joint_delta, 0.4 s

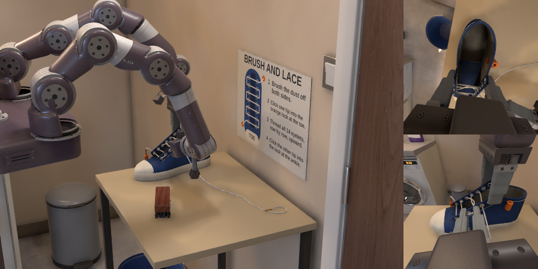R joints 14 46 56 58 -101 -75 11, 473 -74 124, 14 94 -31, 98 -9 17, 12. L joints -23 65 -11 82 0 44 21, 530 -6 131, 0 0 -100, -3 -100 0, 57. Torso joints 789. Base. Camera -353 -1557 782, 50 80 -35, 85 -53 -1

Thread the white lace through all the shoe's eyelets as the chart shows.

R471461526508519532401500 L499500500500498500503490 B500500500
